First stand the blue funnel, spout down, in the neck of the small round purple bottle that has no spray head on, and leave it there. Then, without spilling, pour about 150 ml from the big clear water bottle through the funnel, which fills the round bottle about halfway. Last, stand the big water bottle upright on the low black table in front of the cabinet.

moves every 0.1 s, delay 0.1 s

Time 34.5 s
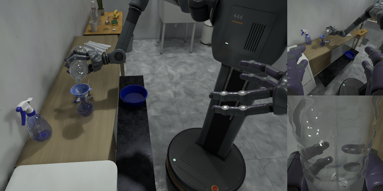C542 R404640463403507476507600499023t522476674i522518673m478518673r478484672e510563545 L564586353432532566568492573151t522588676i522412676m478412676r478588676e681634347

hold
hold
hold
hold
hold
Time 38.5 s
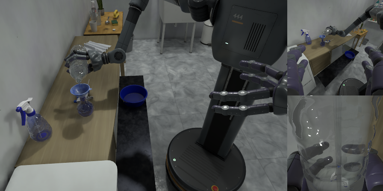C542 R404640463403507476507600501023t522476674i522518673m478518673r478484672e510563545 L564586353432532566568492573151t522588676i522412676m478412676r478588676e681634347

hold
hold
hold
hold
hold
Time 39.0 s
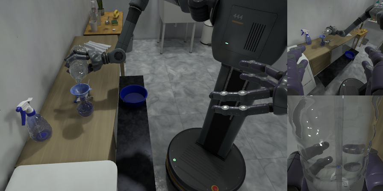C542 R404640463403507476507600501023t522476674i522518673m478518673r478484672e510563545 L564586353432532566568492573151t522588676i522412676m478412676r478588676e681634347

R501497500
R501498500
R501501500498500499500
R501504500494500498500
R501507500491500496500
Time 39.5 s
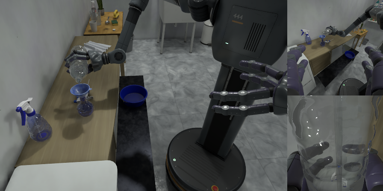C542 R404640463403507475508600498023t522476674i522518673m478518673r478484672e510563545 L564586353432532566568492573151t522588676i522412676m478412676r478588676e681634347

R500509501489500496500
R500508501489500496500
R501505502488500496500
R501502503487500495500
R501500504486500495500
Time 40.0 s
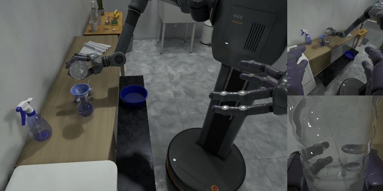C542 R404645464404507474514596474023t522476674i522518673m478518673r478484672e508565544 L564586353432532566568492573151t522588676i522412676m478412676r478588676e681634347

R505497501485499495500
R512496498485497494500
R521495494486495494500
R528494490487494494500e512494509
R533494486487492494500
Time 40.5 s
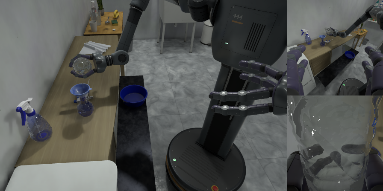C542 R410644462406507466525581447023t522476674i522518673m478518673r478484672e511563546 L564586353432532566568492573151t522588676i522412676m478412676r478588676e681634347

R536494484487491495500
R539496483488490494500
R540495482488490494500
R540495481488489495500
R541495481488489495500
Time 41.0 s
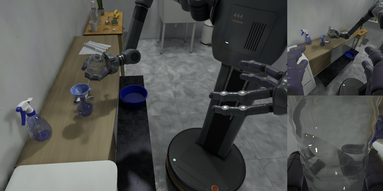C542 R431642452414505449542561433023t522476674i522518673m478518673r478484672e516559550 L564586353432532566568492573151t522588676i522412676m478412676r478588676e681633347

R541495481488489495500
R541495481487489495500e501503500
R541495481487490495500e498505499 Le500500500
R541495480487489495500e496505495
R541497480488489494500e494508496
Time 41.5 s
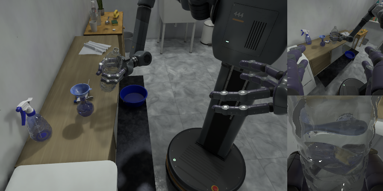C542 R454640442425496434560537430022t522476674i522517673m478518673r478484672e516559550 L564586354432532566568492573151t522588676i522412676m478412676r478588676e682632348

R540494479487489495500e491509494 Le500499500
R541500480487489495500e486514488
R542509481488489494500e482521486 Le498504497
R538514480489490494500e476527478
R535529482491491494500e471535471
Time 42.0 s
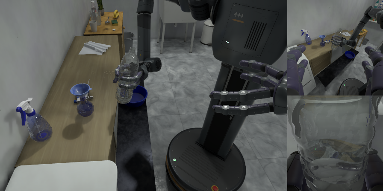C542 R476641431438484423576513436022t522476674i522517672m478518673r478484672e509565545 L564586354432532566568492573151t522588676i522412676m478412676r478588676e681633347

R526537486493493495500
R519546490497495495500
R510548494500497496500e481536465
R505550497502498497500e486535467
R500551498504499497500e493534473
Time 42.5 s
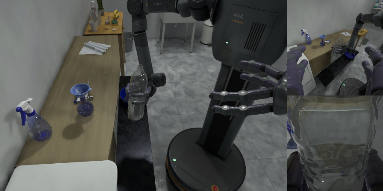C542 R487664425445481419583500444022t522476674i522517672m478517673r478484672e496584528 L564586354432532566568492573151t522588676i522412676m478412676r478588676e681633347

R500553500505500496500e499535478
R498550500505501497500e501533479
R499550500505501497500
R499550500505500497500
R499551500505500496500
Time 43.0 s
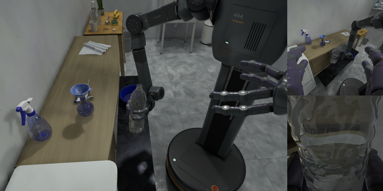C542 R487693424445487418583500444022t522476674i522517672m478517673r478484672e494603514 L564586353432532566568492573151t522588676i522412676m478412676r478588676e681633347

R498550500505501496500
R499550500506501497500
R499551500506500497500e514533478
R499550500505500496500
R499547500505501496500
